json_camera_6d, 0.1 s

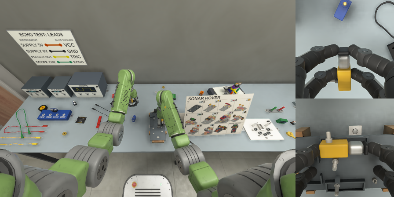R 91 154 825, 0 63 77, 1 77 -63, 59, tips 18 -38 147, 18 37 148, -18 50 147, -18 -50 147. L -118 35 838, 0 62 79, -99 9 -7, 10, tips 18 11 146, 18 -15 146, -18 -15 146, -18 14 146. Base. Head 0 52. Camera 1603, 0 -62 -79
{"right": {"position": [0.091, 0.154, 0.825], "rotation": [1.000, -0.004, 0.005, 0.006, 0.774, -0.633], "gripper": 0.059, "thumb": [0.018, -0.038, 0.147], "index": [0.018, 0.037, 0.148], "middle": [-0.018, 0.050, 0.147], "ring": [-0.018, -0.050, 0.147]}, "left": {"position": [-0.118, 0.035, 0.838], "rotation": [0.113, 0.780, -0.615, -0.994, 0.089, -0.070], "gripper": 0.010, "thumb": [0.018, 0.011, 0.146], "index": [0.018, -0.015, 0.146], "middle": [-0.018, -0.015, 0.146], "ring": [-0.018, 0.014, 0.146]}, "base": [0.000, 0.000, 0.000], "head": [0.000, 0.902]}

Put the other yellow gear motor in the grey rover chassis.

{"right": {"position": [0.093, 0.157, 0.826], "rotation": [1.000, 0.005, 0.018, 0.007, 0.781, -0.625], "gripper": 0.044, "thumb": [0.018, -0.026, 0.145], "index": [0.018, 0.021, 0.145], "middle": [-0.018, 0.050, 0.147], "ring": [-0.018, -0.050, 0.147]}, "left": {"position": [-0.118, 0.035, 0.838], "rotation": [0.113, 0.781, -0.615, -0.994, 0.089, -0.070], "gripper": 0.000, "thumb": [0.018, -0.006, 0.138], "index": [0.018, 0.009, 0.133], "middle": [-0.018, 0.008, 0.135], "ring": [-0.018, -0.008, 0.136]}, "base": [0.000, 0.000, 0.000], "head": [0.000, 0.902]}
